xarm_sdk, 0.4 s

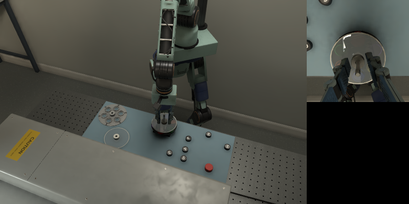R 448 -254 66, 1 0 -100, -39 -92 0, 34. Camera 1124 -484 941, -66 18 -73, 29 96 -2
arm.set_servo_cartesian([448.0, -253.9, 65.9, -179.7, -0.2, -22.8])
arm.set_gripper_position(212)

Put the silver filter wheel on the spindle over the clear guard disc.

arm.set_servo_cartesian([444.4, -258.8, 110.7, -179.7, -0.2, -22.8])
